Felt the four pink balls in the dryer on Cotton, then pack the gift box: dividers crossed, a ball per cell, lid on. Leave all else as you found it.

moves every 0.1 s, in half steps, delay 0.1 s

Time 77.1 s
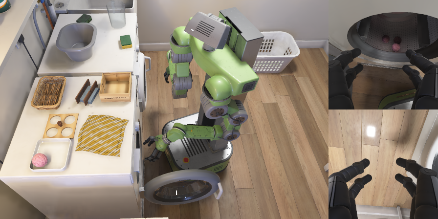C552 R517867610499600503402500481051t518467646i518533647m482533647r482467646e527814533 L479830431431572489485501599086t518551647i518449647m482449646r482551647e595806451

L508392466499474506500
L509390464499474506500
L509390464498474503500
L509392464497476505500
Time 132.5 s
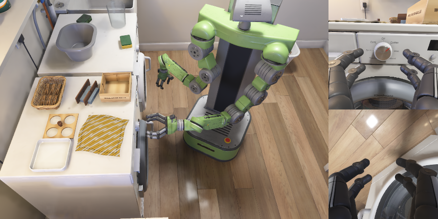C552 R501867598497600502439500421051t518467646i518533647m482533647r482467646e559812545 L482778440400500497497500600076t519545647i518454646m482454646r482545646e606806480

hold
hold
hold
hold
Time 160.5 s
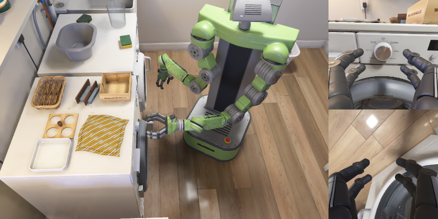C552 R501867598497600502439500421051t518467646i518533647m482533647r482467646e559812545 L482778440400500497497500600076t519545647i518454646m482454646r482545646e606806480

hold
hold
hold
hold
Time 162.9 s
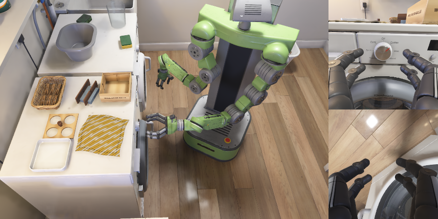C552 R501867598497600502439500421051t518467646i518533647m482533647r482467646e559812545 L482778440400500497497500600076t519545647i518454646m482454646r482545646e606806480

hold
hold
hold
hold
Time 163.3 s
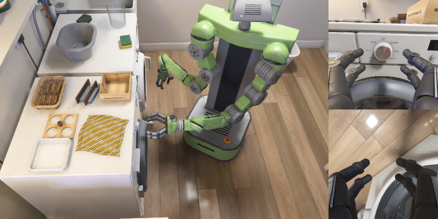C552 R501867598497600502439500421051t518467646i518533647m482533647r482467646e559812545 L482778440400500497497500600076t519545647i518454646m482454646r482545646e606806480

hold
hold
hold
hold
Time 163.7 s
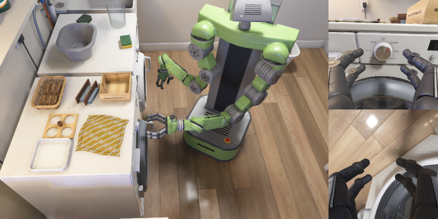C552 R501867598497600502439500421051t518467646i518533647m482533647r482467646e559812545 L482778440400500497497500600076t519545647i518454646m482454646r482545646e606806480

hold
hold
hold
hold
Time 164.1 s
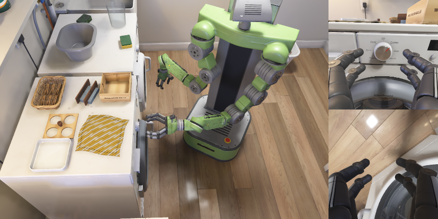C552 R501867598497600502439500421051t518467646i518533647m482533647r482467646e559812545 L482778440400500497497500600076t519545647i518454646m482454646r482545646e606806480

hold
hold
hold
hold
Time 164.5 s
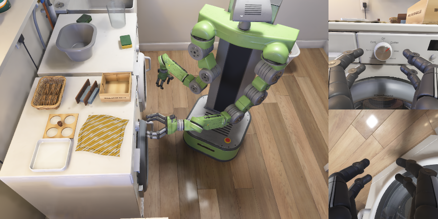C552 R501867598497600502439500421051t518467646i518533647m482533647r482467646e559812545 L482778440400500497497500600076t519545647i518454646m482454646r482545646e606806480

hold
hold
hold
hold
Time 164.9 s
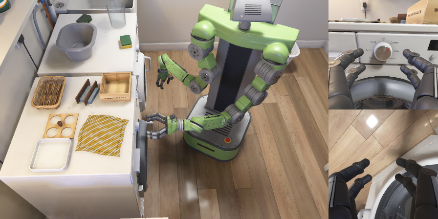C552 R501867598497600502439500421051t518467646i518533647m482533647r482467646e559812545 L482778440400500497497500600076t519545647i518454646m482454646r482545646e606806480

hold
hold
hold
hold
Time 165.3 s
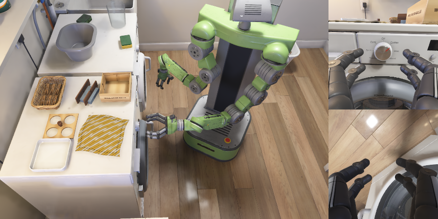C552 R501867598497600502439500421051t518467646i518533647m482533647r482467646e559812545 L482778440400500497497500600076t519545647i518454646m482454646r482545646e606806480

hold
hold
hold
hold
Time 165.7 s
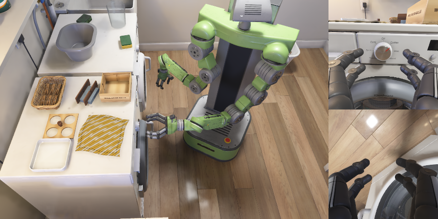C552 R501867598497600502439500421051t518467646i518533647m482533647r482467646e559812545 L482778440400500497497500600076t519545647i518454646m482454646r482545646e606806480

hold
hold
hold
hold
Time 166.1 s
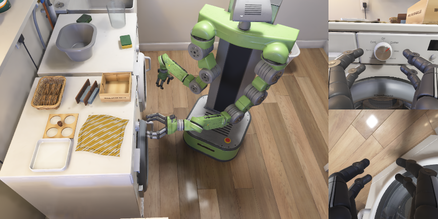C552 R501867598497600502439500421051t518467646i518533647m482533647r482467646e559812545 L482778440400500497497500600076t519545647i518454646m482454646r482545646e606806480

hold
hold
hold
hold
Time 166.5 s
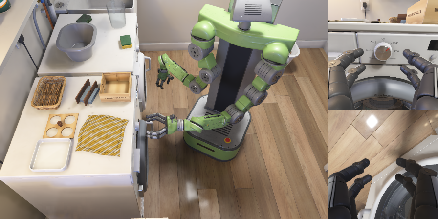C552 R501867598497600502439500421051t518467646i518533647m482533647r482467646e559812545 L482778440400500497497500600076t519545647i518454646m482454646r482545646e606806480

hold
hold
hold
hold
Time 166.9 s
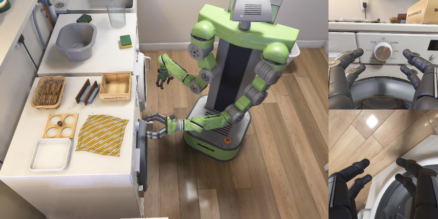C552 R501867598497600502439500421051t518467646i518533647m482533647r482467646e559812545 L482778440400500497497500600076t519545647i518454646m482454646r482545646e606806480

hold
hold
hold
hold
